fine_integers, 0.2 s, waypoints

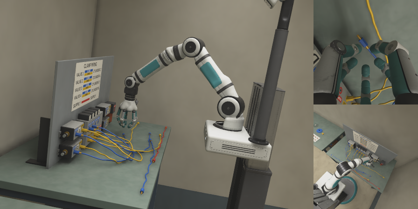R 609 -195 75, 2 -4 -100, -35 94 -5, 36, tips 0 -26 147, 25 -8 147, 15 21 147, -15 21 147, -24 -8 147. Base. Camera 285 1620 565, 9 -98 -19, -98 -12 15
60890,-19452,7527,-5573,30751,-677,3586,0,-2606,14713,2522,-779,14657,1517,2128,14680,-1515,2063,14665,-2447,-798,14689,0,0,0

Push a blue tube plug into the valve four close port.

60984,-19540,7079,-5600,30770,-693,3589,0,-2594,14708,2516,-772,14661,1564,2204,14673,-1519,2063,14671,-2440,-803,14693,16,4,0
